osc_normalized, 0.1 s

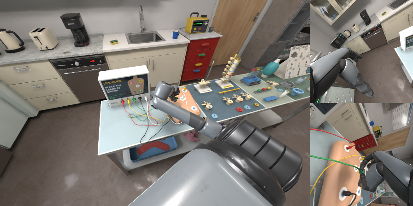R 449 -457 152, -27 -40 -88, 70 -71 11, 0, tips 15 36 107, 25 58 110, 6 45 64, -14 43 56. L 521 294 598, 0 0 -100, -100 0 0, 96, tips 17 13 122, 29 -106 123, 6 -107 125, -18 -107 121. Base. Head -36 47. Camera 114 -47 662, 55 -40 -74, -59 -81 0

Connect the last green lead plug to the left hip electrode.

[-0.093, -0.091, 0.027, 0.076, -0.047, -0.041, 1.00, 0.000, 0.000, 0.000, 0.000, 0.000, 0.000, 0.000, 0.000, 0.000, 0.000, 0.000, 0.000, 0.000, 0.000, 0.000, 0.000, 0.000, 0.000, -1.00, 0.000, 0.000, 0.000, 0.000, 0.000, 0.000, 0.000, 0.000, 0.000, 0.000, 0.000, 0.000, 0.000, 0.000, 0.000, 0.000, 0.000]
